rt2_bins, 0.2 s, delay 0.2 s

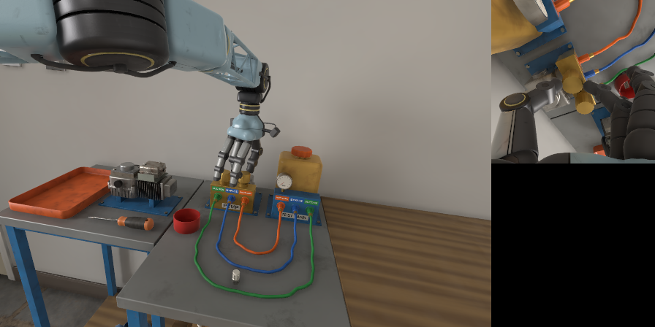R 843 -330 151, 0 -1 -100, -99 14 0, 35, tips 0 -30 176, 30 94 176, 0 28 178, -30 95 176. Camera 166 -672 457, 84 42 -35, 48 -88 8

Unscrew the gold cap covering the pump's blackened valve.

0 128 129 131 128 128 62 182 128 128 128 128 140 121 128 129 128 128 140 121
